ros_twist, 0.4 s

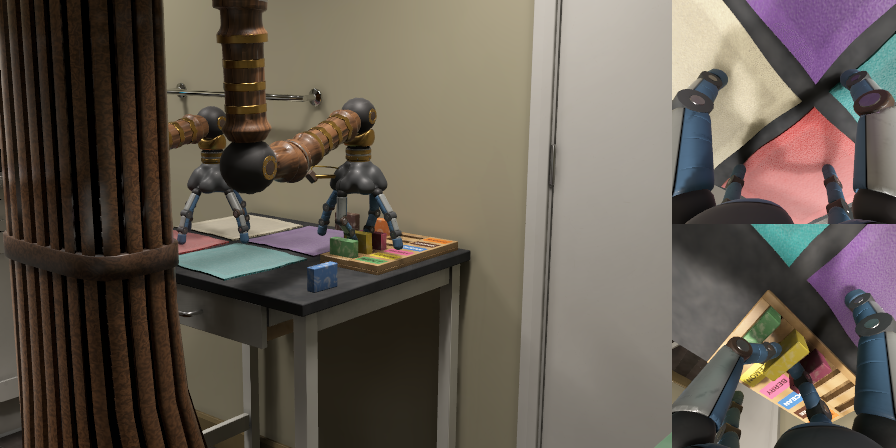R 496 -174 878, 1 0 -100, 100 -2 1, 16, tips 0 -18 178, 115 0 177, 0 17 178, -116 0 177. L 428 253 843, 0 0 -100, 0 -100 0, 195, tips 0 110 179, 110 0 179, 0 -110 179, -110 0 179. Base. Camera -1085 -1470 1327, 74 64 -20, 65 -76 0

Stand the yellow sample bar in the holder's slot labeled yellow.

right_twist: {linear: {x: 0.001, y: -0.002, z: -0.018}, angular: {x: 0.00, y: 0.02, z: 0.02}}
right_gripper: {position: 0.001}
right_thumb: {thumb_x: 0.000, thumb_y: 0.000, thumb_z: 0.000}
right_index: {index_x: 0.000, index_y: 0.000, index_z: 0.000}
right_middle: {middle_x: 0.000, middle_y: 0.000, middle_z: 0.000}
right_ring: {ring_x: 0.000, ring_y: 0.000, ring_z: 0.000}
left_twist: {linear: {x: 0.000, y: 0.000, z: 0.000}, angular: {x: 0.00, y: 0.00, z: 0.00}}
left_gripper: {position: 0.195}
left_thumb: {thumb_x: 0.000, thumb_y: 0.000, thumb_z: 0.000}
left_index: {index_x: 0.000, index_y: 0.000, index_z: 0.000}
left_middle: {middle_x: 0.000, middle_y: 0.000, middle_z: 0.000}
left_ring: {ring_x: 0.000, ring_y: 0.000, ring_z: 0.000}
cmd_vel: {linear: {x: 0.000, y: 0.000}, angular: {z: 0.000}}
